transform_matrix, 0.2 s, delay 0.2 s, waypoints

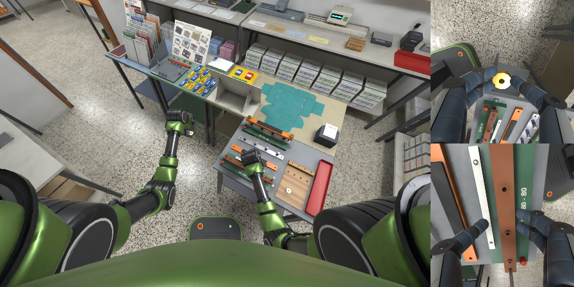R 457 -198 82, 0 0 -100, -86 51 0, 41, tips 0 -29 146, 12 29 146, -12 29 147. L 626 154 183, 0 0 -100, 93 -36 0, 18, tips 0 20 145, 12 -15 147, -12 -17 146. Base. Camera 99 0 962, 50 0 -87, 1 -100 0
right matrix: -0.510 -0.860 -0.003 0.457 -0.860 0.510 -0.001 -0.198 0.002 0.002 -1.000 0.082; gripper: 0.041; thumb: 0.000 -0.029 0.146; index: 0.012 0.029 0.146; middle: -0.012 0.029 0.147
left matrix: 0.363 0.932 -0.004 0.626 0.932 -0.363 -0.002 0.154 -0.003 -0.003 -1.000 0.183; gripper: 0.018; thumb: 0.000 0.020 0.145; index: 0.012 -0.015 0.147; middle: -0.012 -0.017 0.146
base: 0.000 0.000 0.000

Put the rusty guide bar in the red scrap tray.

right matrix: -0.510 -0.860 -0.008 0.448 -0.860 0.510 0.001 -0.197 0.003 0.007 -1.000 0.056; thumb: 0.000 -0.030 0.145
left matrix: 0.371 0.929 -0.003 0.626 0.929 -0.371 -0.001 0.154 -0.002 -0.003 -1.000 0.183; gripper: 0.003; thumb: 0.000 0.009 0.142; index: 0.012 -0.008 0.144; middle: -0.012 -0.008 0.143
base: 0.000 0.000 0.001
